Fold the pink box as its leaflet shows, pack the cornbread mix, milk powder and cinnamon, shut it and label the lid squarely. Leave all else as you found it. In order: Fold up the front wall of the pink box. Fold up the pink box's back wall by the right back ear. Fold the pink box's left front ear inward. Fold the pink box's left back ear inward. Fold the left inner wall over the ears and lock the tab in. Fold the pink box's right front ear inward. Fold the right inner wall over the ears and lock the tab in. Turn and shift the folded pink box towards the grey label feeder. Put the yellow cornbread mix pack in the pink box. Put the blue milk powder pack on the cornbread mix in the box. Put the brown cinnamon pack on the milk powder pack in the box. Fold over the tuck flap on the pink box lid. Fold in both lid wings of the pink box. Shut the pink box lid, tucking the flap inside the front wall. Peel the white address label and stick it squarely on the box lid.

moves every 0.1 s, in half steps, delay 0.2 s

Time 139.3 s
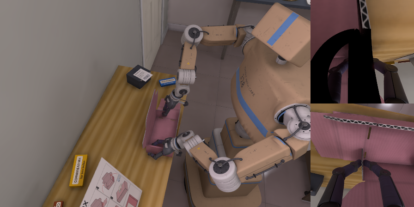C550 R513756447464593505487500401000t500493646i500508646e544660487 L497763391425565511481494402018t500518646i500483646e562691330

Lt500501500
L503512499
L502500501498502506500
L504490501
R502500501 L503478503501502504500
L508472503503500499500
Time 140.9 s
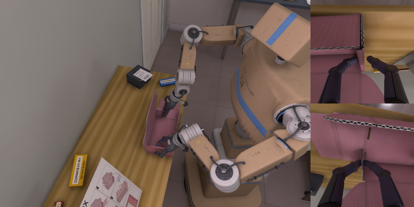C550 R513756447464593505487501401000t500493646i500508646e544659487 L505755389440579513480500402021t500519646i500481646e562687328

Rt500514493i500479489 L513492498498498493500t500495500i500504500
Rt500524486i500465477 L521486492496496486500
Rt500530479i500457466 L516488495497498489500t500495500i500504500
Lt500495500i500505500
Lt500495500
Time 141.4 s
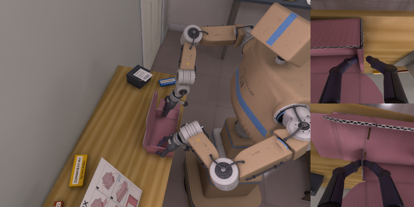C550 R513756447464593505487501401000t500494645i500507646e544659487 L508754388445583511481500402014t500515646i500484646e561686329

Rt500529480 Lt500495500i500499500
R501496503 Lt500495500i500499500
R499496502 Lt500499500i500503499
R486496504499498502500 L492496504500496500500t500489494i500522490
R473496506499496502500 L484496505500494500500t500478487i500538478
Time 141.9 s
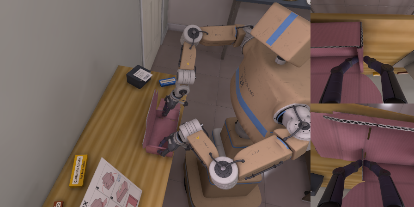C550 R513756447464593505487501401000t500494645i500507646e544659487 L508753388446584510481500402008t500509646i500484647e561686329

R466498508500494500500 L479498506500494500500t500470479i500545467
R466498508500494500500 L479496506500494500500t500471480i500543468
R466496508500494500500 L479496506499494502500i500543469
R468496508500494500500 L481496506499494502500t500472481
R482496504 L489496503
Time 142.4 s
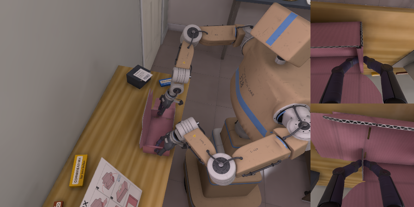C550 R504756449464593503492500400000t500494645i500507646e544660489 L502753389446584508486500401002t500507645i500488646e559685334

hold
hold
hold
R501498503
hold
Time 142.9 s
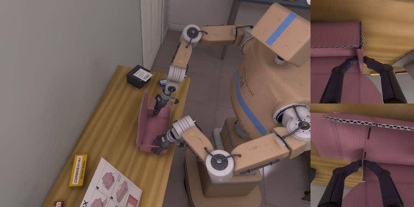C550 R501756449464593502494500400000t500494645i500507646e544660489 L500753390445584507488500401002t500507645i500488646e559685335

Rt500516492i500475486
Rt500499500i500499500
Rt500498500i500502500
Rt500496500i500504500
Rt500490500i500510500
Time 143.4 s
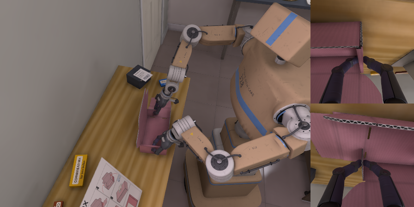C550 R501756449464593502494500400000t500493646i500508646e544660489 L500753390445584507488500401002t500507645i500488646e559685335

Rt500486500i500514500
Rt500489500i500510500
Rt500495500
hold
hold
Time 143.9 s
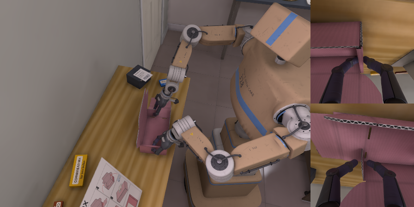C550 R501756449464593503494500400025t500479646i500521646e544660489 L500753390445584507488500401002t500507645i500488646e559685335

R508484501
R519460500e501472503
R525446500498504499500e504458508
R527446502497510495500
R527456507491522489500 L504498501
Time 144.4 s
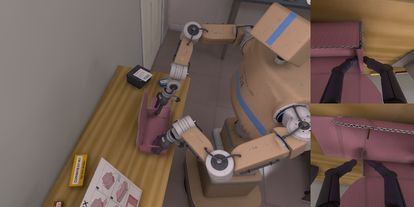C550 R504749449464593502493500400026t500479646i500521646e545654490 L500753390445584507488500401002t500507645i500488646e559685335

R528472509484538480500 L502502501
R529486514478550472500 L501506503
R532492517475556468500 L502508501
R534494518475558467500
R532494519473560466500 L504508501
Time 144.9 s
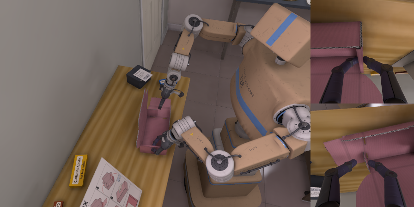C550 R512743452483598497456489411026t500479646i500521646e545653499 L500754390445583507488500401002t500507644i500488646e559686335

R532496519473560466500
R534496520473560466500e511526563
R534496518473560468500e515526570
R534496518475558468500
R527496515481544475500
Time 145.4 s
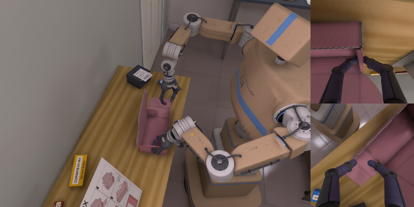C550 R521742456506596474412493452026t500479646i500521646e547659516 L500754390445583507488500401002t500507644i500488645e559686335

R513496506489522488500
L503508499
hold
hold
hold
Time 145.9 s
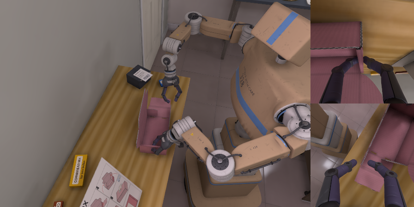C550 R524741458510593464404500472026t500479646i500521646e550663524 L500754390445583507488500401002t500507644i500488645e559685335

R496518511502496501500 L504510499
R491538520504494501500
R494542511502494501500 L504512499
R501538496
R504536489
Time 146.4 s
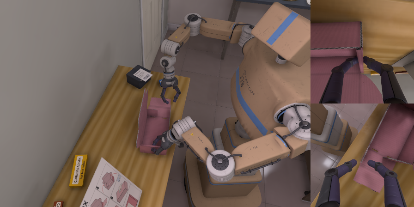C550 R523748460512593465405500469026t500479646i500521646e550666523 L500754390445583507488500401002t500507644i500488645e559686335

R506532487
R505520491
hold
hold
hold
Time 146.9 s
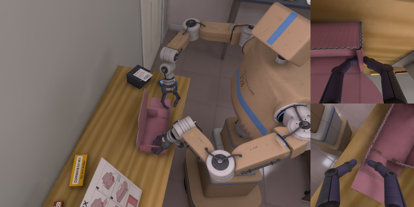C550 R524755458512593465405500468026t500479646i500521646e549671521 L500754390445583507488500401002t500507644i500488645e559686335

hold
hold
R501496498
hold
R501496498
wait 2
Rt500504500i500496500
hold
Rt500504500
Rt500504500i500496500
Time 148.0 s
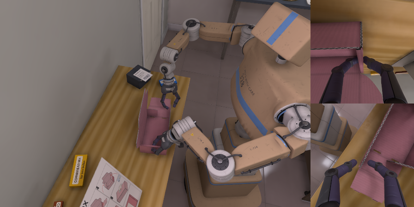C550 R523755458511593465405500468023t500480646i500520646e549670520 L500754390445583507488500401002t500507644i500488645e559686335

Rt500504500i500496500
Rt500504500i500496500
Rt500504500i500496500
Rt500504500i500496500
Rt500504500i500496500
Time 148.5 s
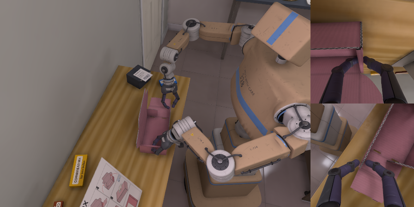C550 R523755458511593465405500468011t500486646i500514646e549670520 L500754390445583507488500401002t500507644i500488645e559686335

Rt500504500i500496500
Rt500504500i500496500
Rt500499500i500496500
Rt500505497i500491496
Rt500518490i500474485
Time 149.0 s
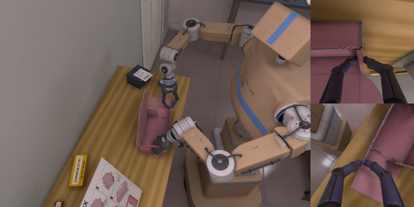C550 R523755458511593465405500468002t500491646i500510647e549670520 L500754390445583507488500401002t500507644i500488645e559686335

Rt500529482i500462472
Rt500530480i500460468
Ri500459469
Rt500528481
hold
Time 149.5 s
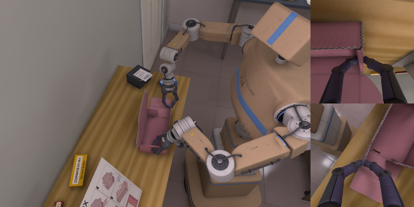C550 R523755458511593465405500468000t500494644i500508645e549670520 L500754390445583507488500401002t500507644i500488645e559686335

hold
R487496496515472507500
R472496491527444513500
R466494482532434519500
R469494479530434523500e488464391
R473496474527432528500e495466406 Le499504504
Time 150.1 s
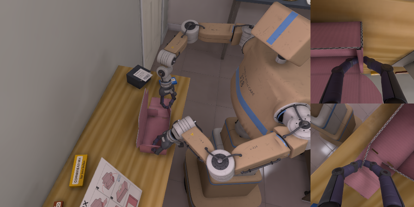C550 R518755457512598483420499440000t500494644i500507645e545665505 L500754390445583507488500401002t500507644i500488645e559686335

R478496472523434531500
R483496467520434534500
R489498465514436534500
R494500462508438528500
R498500461504440520500
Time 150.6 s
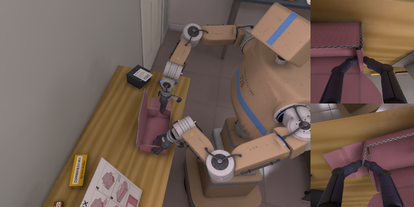C550 R512755450486599503471499404000t500494644i500506645e544658488 L500754390445583507488500401002t500507644i500488645e559685335

R505500460502444513500
R509500459500448506500e503490484
R518500459499450504500
R523500461499452504500
R528500465497456501500 L504512499
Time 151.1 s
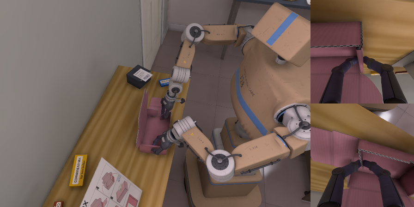C550 R513755439477597495523501403000t500494644i500506645e545655484 L500754390445583507488500401002t500507644i500489645e559685335

R529498470497462501500
R519498481497476501500
R509498490
hold
hold
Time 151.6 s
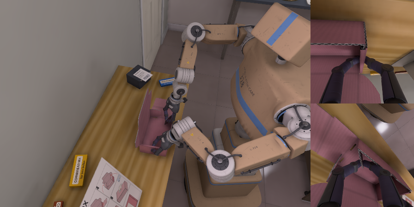C550 R518755434479597490549501413000t500493644i500506645e545654484 L499754389445583507488500401002t500508644i500489645e559685335

R497500497494500481500
R492500499492500461500
R489498501492500455500
R494498498490500459500
R501498492490500472500
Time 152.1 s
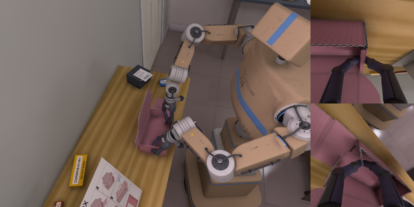C550 R517755435502599487548488413000t500494644i500506645e545657482 L499754389445583506488500401002t500508644i500489645e559685335

R506496489493498483500
R511498487494498487500
R509498486493498489500
R506496489
hold
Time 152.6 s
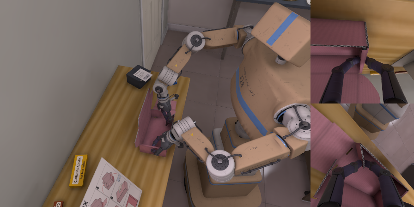C550 R519755433520596483547475415000t500494644i500507645e546662477 L499754389445583506488500401002t500509644i500490645e559685335

hold
R494496498498498499500 L507506504
R485496499498492499500 L507502504
R480496502498490499500
R482496503498490499500
